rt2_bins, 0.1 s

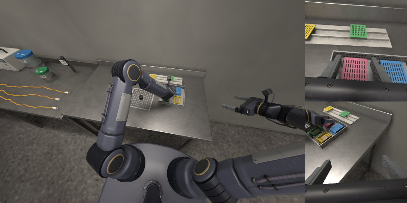R 471 -379 160, 61 55 -57, 67 -74 0, 110. L 645 -10 38, 83 -4 -55, -5 -100 0, 63. Base. Camera 44 12 657, 56 11 -82, 19 -98 0

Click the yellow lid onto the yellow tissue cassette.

0 128 128 128 128 128 128 0 128 128 138 128 128 128 110 128 128 128
